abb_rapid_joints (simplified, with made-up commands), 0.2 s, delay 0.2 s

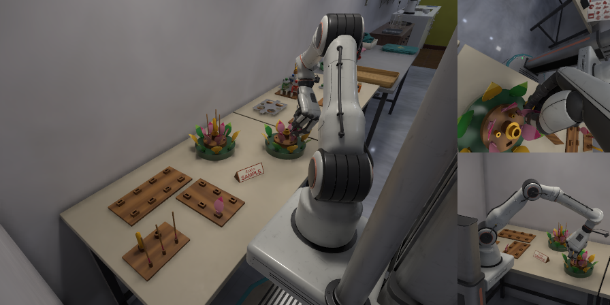R joints 56 39 81 -34 107 101, 375 -438 123, 36 24 -90, -90 34 -27, 0, tips 21 56 176, 33 76 178, 9 74 178, -14 61 79, -31 59 73. Torso joints 551. Base. Camera -41 508 698, 53 -62 -57, -76 -65 -1
MoveAbsJ [56.5,38.9,80.8,-33.8,107.0,100.7], v10, fine, tool0;
g_MoveTo 0.0;
Set_thumb [21.4,55.9,176.3];
Set_index [33.0,76.5,177.8];
Set_middle [9.1,74.2,177.8];
Set_ring [-14.3,60.6,79.3];
Set_little [-31.2,59.5,72.5];
Set_torso [551.3];
Set_base [0.0,0.0,0.0];

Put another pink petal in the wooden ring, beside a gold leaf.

MoveAbsJ [56.3,38.9,81.9,-32.8,105.3,101.7], v30, fine, tool0;
Set_thumb [20.6,66.8,172.9];
Set_index [32.1,72.3,176.3];
Set_middle [8.5,69.1,175.0];
Set_ring [-14.9,60.5,79.4];
Set_little [-30.3,59.1,73.4];
